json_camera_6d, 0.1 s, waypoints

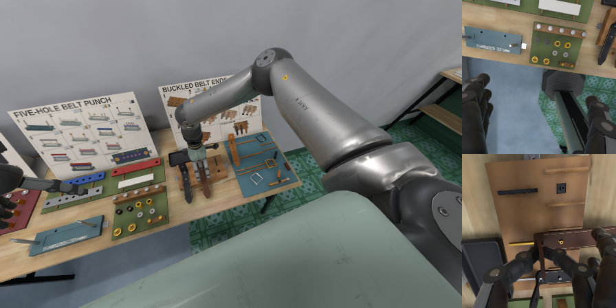R -149 52 750, -2 62 79, 31 75 -58, 0, tips 0 -6 144, 23 77 145, 0 9 146, -23 77 145. L -443 114 362, 0 59 81, 93 -30 22, 126, tips 0 76 145, 23 -74 147, 0 -74 147, -23 -74 147. Base. Head -22 54. Camera 708, 0 -59 -81
{"right": {"position": [-0.149, 0.052, 0.750], "rotation": [0.950, -0.236, 0.205, 0.312, 0.752, -0.581], "gripper": 0.000, "thumb": [0.000, -0.006, 0.144], "index": [0.023, 0.077, 0.145], "middle": [0.000, 0.009, 0.146], "ring": [-0.023, 0.077, 0.145]}, "left": {"position": [-0.443, 0.114, 0.362], "rotation": [-0.374, -0.751, 0.544, 0.927, -0.302, 0.221], "gripper": 0.126, "thumb": [0.000, 0.076, 0.145], "index": [0.023, -0.074, 0.147], "middle": [0.000, -0.074, 0.147], "ring": [-0.023, -0.074, 0.147]}, "base": [0.000, 0.000, 0.000], "head": [-0.384, 0.943]}

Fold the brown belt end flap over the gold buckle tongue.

{"right": {"position": [-0.150, 0.053, 0.751], "rotation": [0.950, -0.236, 0.205, 0.312, 0.753, -0.579], "gripper": 0.000, "thumb": [0.000, 0.010, 0.135], "index": [0.023, 0.078, 0.145], "middle": [0.000, -0.021, 0.127], "ring": [-0.023, 0.078, 0.145]}, "left": {"position": [-0.443, 0.114, 0.362], "rotation": [-0.374, -0.751, 0.544, 0.927, -0.302, 0.222], "gripper": 0.126, "thumb": [0.000, 0.076, 0.145], "index": [0.023, -0.074, 0.147], "middle": [0.000, -0.074, 0.147], "ring": [-0.023, -0.074, 0.147]}, "base": [0.000, 0.000, 0.000], "head": [-0.381, 0.944]}
